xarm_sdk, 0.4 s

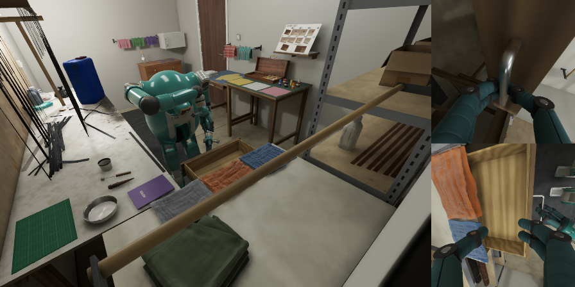R 352 94 983, 35 9 -93, -93 -6 -35, 49, tips 0 -34 146, 12 33 147, -12 33 147. L 275 120 743, 85 -43 -30, 35 2 94, 0, tips 0 9 144, 12 2 143, -12 -8 147. Base. Camera 1284 -378 1554, -74 40 -54, 51 86 -5
right.set_servo_cartesian([352.1, 93.8, 983.1, -159.4, 3.7, -84.7])
right.set_gripper_position(331)
right.move_thumb(0.0, -33.6, 145.5)
right.move_index(11.5, 32.6, 146.5)
right.move_middle(-11.5, 32.7, 146.6)
left.set_servo_cartesian([274.9, 120.2, 743.3, 107.9, 9.6, 66.0])
left.set_gripper_position(0)
left.move_thumb(0.0, 8.8, 144.2)
left.move_index(11.5, 2.0, 143.3)
left.move_middle(-11.5, -8.3, 146.6)
base.move(0.0, 0.0, 0.0)

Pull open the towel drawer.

right.set_servo_cartesian([351.3, 94.0, 983.3, -159.3, 3.6, -84.7])
right.set_gripper_position(334)
right.move_thumb(0.0, -33.3, 145.5)
right.move_index(11.5, 32.9, 146.5)
right.move_middle(-11.5, 32.1, 146.6)
left.set_servo_cartesian([261.1, 120.3, 743.2, 108.5, 10.1, 66.1])
left.move_thumb(0.0, -10.9, 133.5)
left.move_index(11.5, 11.8, 137.7)
left.move_middle(-11.5, 16.0, 132.8)
base.move(0.1, 0.1, 0.0)
